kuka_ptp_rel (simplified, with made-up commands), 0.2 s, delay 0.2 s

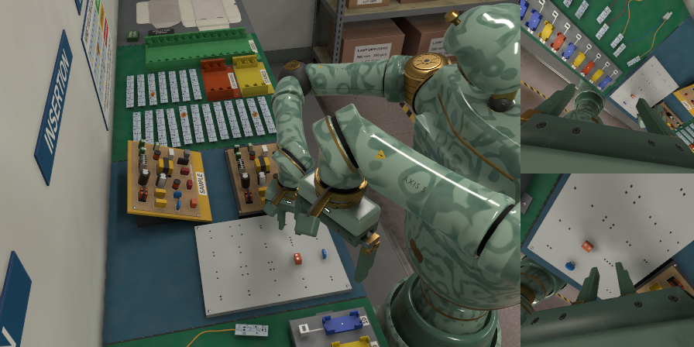R joints 85 38 -89 118 110 -107 58, 415 -132 73, 0 0 -100, 83 -55 0, 30. L joints 148 36 -113 104 162 -108 125, 437 165 359, 0 0 -100, 50 -87 0, 110. Torso joints 278. Base. Camera 627 589 931, -14 -72 -68, -98 20 -1

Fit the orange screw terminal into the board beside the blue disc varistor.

R: PTP_REL {A1 -2.35, A2 -2.45, A3 0.25, A4 -1.58, A5 -2.13, A6 -0.33, A7 -10.40}
